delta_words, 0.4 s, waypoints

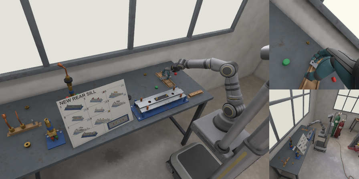R 314 858 1115, -9 99 -5, -44 0 90, 43, tips 13 12 105, 20 68 105, 5 68 106. Base. Camera 960, 4 67 74, 100 -7 0

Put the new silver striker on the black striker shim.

R right 27 down 20 away 100 tipaway 3 tipright 5 open 3t500498500i500500500m500500500 B500500500
